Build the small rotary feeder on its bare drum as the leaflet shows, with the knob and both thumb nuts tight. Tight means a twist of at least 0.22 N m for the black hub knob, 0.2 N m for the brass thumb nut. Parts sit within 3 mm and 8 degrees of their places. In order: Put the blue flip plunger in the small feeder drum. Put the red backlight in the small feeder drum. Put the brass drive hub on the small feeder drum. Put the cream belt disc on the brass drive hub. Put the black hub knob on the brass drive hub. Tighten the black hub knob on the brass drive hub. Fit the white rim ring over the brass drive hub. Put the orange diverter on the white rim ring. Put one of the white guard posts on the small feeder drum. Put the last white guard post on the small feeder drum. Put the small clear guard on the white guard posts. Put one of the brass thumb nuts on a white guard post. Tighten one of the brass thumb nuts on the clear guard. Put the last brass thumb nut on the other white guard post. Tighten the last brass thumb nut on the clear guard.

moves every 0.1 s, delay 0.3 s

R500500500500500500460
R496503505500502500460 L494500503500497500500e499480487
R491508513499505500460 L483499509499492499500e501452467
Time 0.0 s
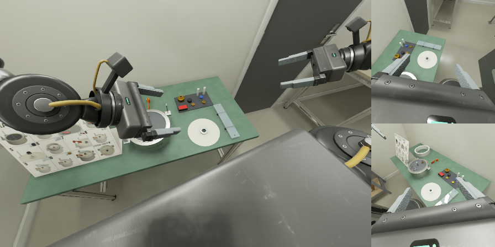C556 R582563344418549529528491596110e654537259 L492563302566559546543519412110e385511275

R486513519498507499460 L473498513498487499500e509433452
R485516521499508499460 L468497516498484498500e518435451
R484519523499509499473 L465497518498482498500e519452460
R482523526498510500500 L460498521498480498500e508473472
R479529531498511500500 L453500524498477497500e500486479
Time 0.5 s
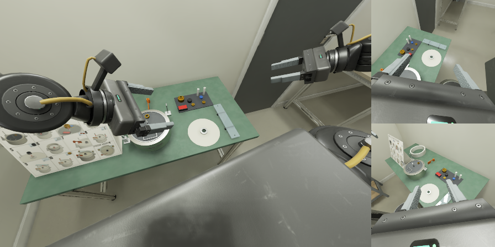C556 R578568350421551534535493593057e655538263 L484563306560560553555517418110e386495264

R477534534498512499500 L446500527497474497500
R477536533497513499500 L444499527497473498500e496496487
R478537531498513499500 L446499526497473498500e493501493
R479537531498512499500 L447499525497473497500e493504499
R479537531498512499500 L446499525497473498500e497502501
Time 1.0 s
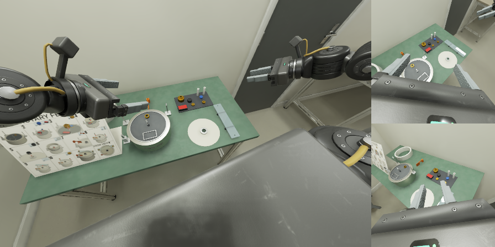C556 R567582365429553546552496585037e654542279 L460562318538560571584510446110e390480248

R479537532498512499500 L445500525497473498500e498504504
R479538532498513499500 L445500524497473498500e500504507
R478537532498513499500 L445499523497473498500e500506511
R478536531498512499500 L449500521497474498500e503505512
R479537532497512499500 L453500520497476498500e507502512
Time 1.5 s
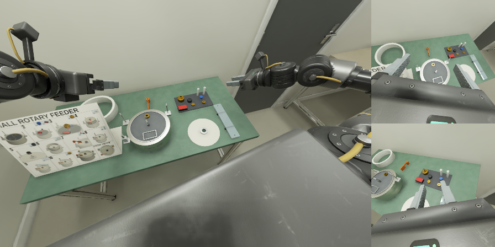C556 R556601382441556558569498572037e647548302 L431562330505563578600504491110e386482246

R479537532497513499500 L462500516498481499500e506503512
R479537532498513498500 L473500511499486499500e499507511
R479537531498513498500 L485501506499492499500e497508509
R478536531498513499500 L493500502499496500500e499505505
R480538529498513499500 Le501501502
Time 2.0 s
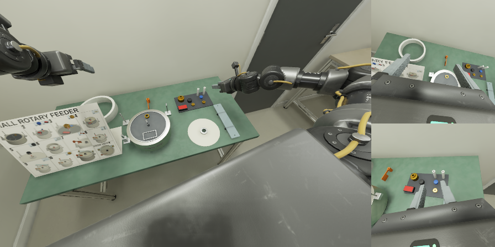C556 R544621398455560567583500555037e632559323 L407562340477566571595500531110e387484251

R483540526498513499500
R485538523498512499500
R487535519498509499500
R490528515
R493521510500502500500
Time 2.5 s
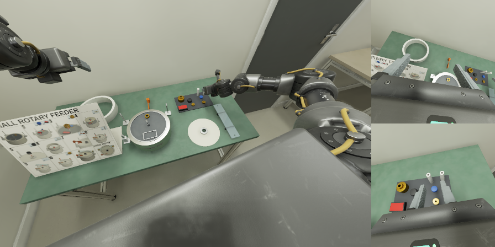C556 R534641414472563572594500535037e612572339 L405562341473567569593500536110e386486253

R496512506
hold
hold
R500500500
hold
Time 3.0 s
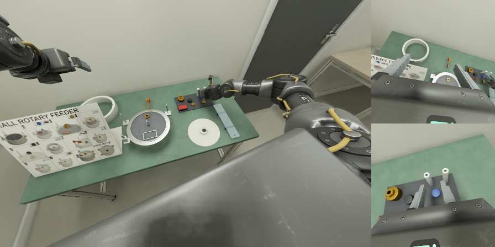C556 R529652420477564573596500529037e600580343 L405562341473567569593500536110e386486254

R499504500
R500510499
R501515499
R500517500
R500517499
R500515499
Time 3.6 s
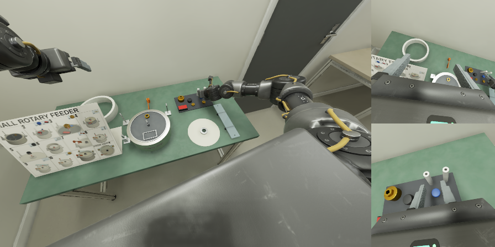C556 R529654420477564573596500529037e599582343 L405562341473567569593500536110e386486254

R500508500
hold
hold
R500500499500500499463
hold
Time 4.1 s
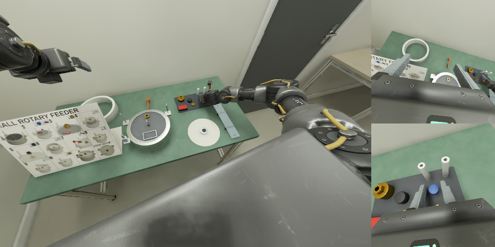C556 R530662419477564573596500529037e597586342 L405562341473567569593500536110e386486254

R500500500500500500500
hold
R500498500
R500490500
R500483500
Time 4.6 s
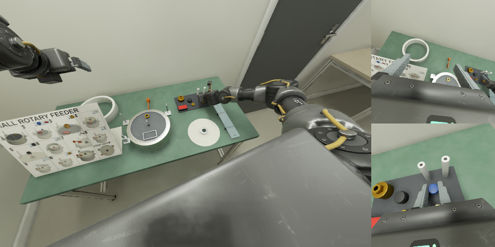C556 R530662419478564573596500529024e597586342 L405562341473567569593500536110e386486254

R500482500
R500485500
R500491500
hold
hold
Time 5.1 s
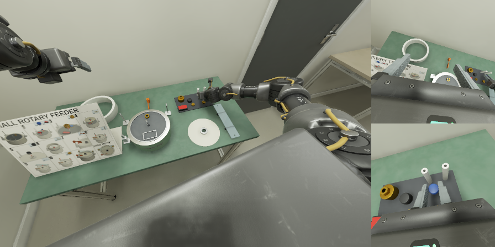C556 R530656419478564573596500529025e598583343 L405562341473567569593500536110e386486254

R499498500
R495490497500499500500
R489480493500497500500
R483469488500495500500
R478462484500494500500
R472460481500493500500e498481507
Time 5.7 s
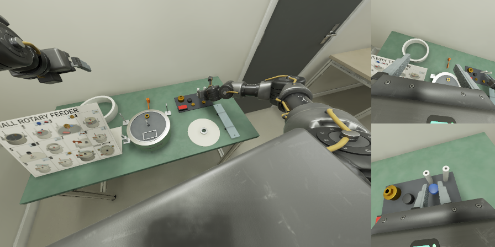C556 R529653419477564573595500530024e599581343 L405562341473567569593500536110e386486253

R467463479500492500500
R462469476499490500500
R459475473499489500500
R457480471500489500500
R456486470500489500500
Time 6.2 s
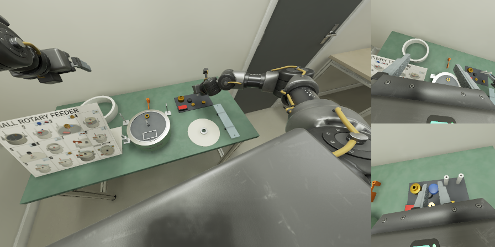C556 R516634410469564571592500540024e600573346 L405562341473567569593500536110e386486254

R455489469500488500500
R454491469500488500500e473497510
R453493468500488500500
R454494468500488500500
R455497468500488500500
